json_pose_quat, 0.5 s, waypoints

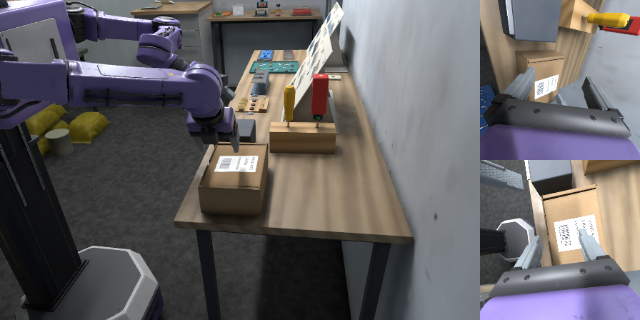R 601 -78 133, -1 53 -85, 100 3 0, 71. L 572 40 178, 71 1 -70, 70 1 71, 94. Base. Camera 800 -805 530, -18 84 -51, 98 18 -5
{"right": {"position": [0.601, -0.078, 0.133], "rotation": [0.195, -0.670, -0.690, -0.193], "gripper": 0.071}, "left": {"position": [0.572, 0.040, 0.178], "rotation": [0.271, 0.648, 0.657, 0.273], "gripper": 0.094}, "base": [0.000, 0.000, 0.000]}

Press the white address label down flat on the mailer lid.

{"right": {"position": [0.591, -0.142, 0.202], "rotation": [0.197, -0.669, -0.690, -0.192]}, "left": {"position": [0.572, 0.051, 0.200], "rotation": [0.270, 0.648, 0.657, 0.274]}}
